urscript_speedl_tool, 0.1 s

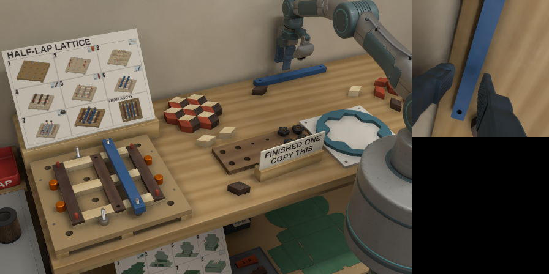R 338 1003 1792, -2 100 5, 44 5 -90, 37. Base. Camera 1077, 1 60 80, 100 -2 0

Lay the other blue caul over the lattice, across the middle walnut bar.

speedl(in_tool([0.005, 0.004, 0.066, -0.02, -0.02, 0.01]), a=5)
rq_move(150)
set_base([0.000, 0.000, 0.00])
